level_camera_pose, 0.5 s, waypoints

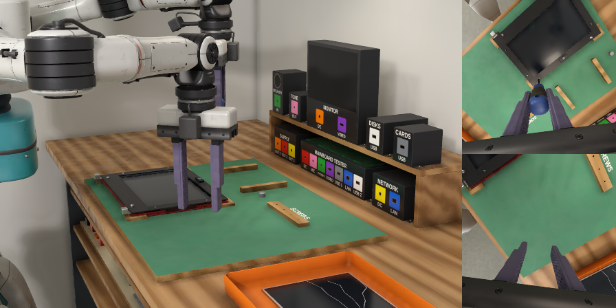R -60 391 1165, 0 100 0, 95 0 -30, 50. L -32 302 1429, 0 100 0, 14 0 99, 31. Base. Camera 489, 0 25 97, 100 2 0
R485598541500600500595500470050 L492575607500600500514500599031 B500500500

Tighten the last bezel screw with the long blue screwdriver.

R485597541501600500596499471050 L492574608500600500435500576000
